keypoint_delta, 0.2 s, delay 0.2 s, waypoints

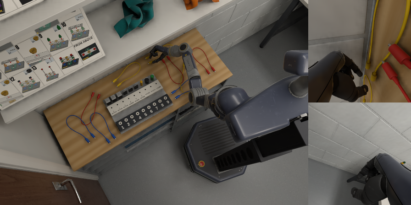R 926 1196 863, 0 100 0, -31 0 95, 11, tips 15 28 124, 15 65 125, 6 43 74, -10 40 66, -21 39 60. L -2 1399 764, -67 62 -40, 52 0 -86, 11, tips 15 -28 125, 15 -65 125, 6 -44 74, -10 -40 66, -21 -39 60. Base. Camera 1444, 1 95 32, 100 -1 0

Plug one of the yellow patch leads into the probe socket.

R500499499501501497498501506t501499499i499500500m500500500r500500500l500500500 L498503500t500500500i500499501m500500500r500500500l499500500 B500500500
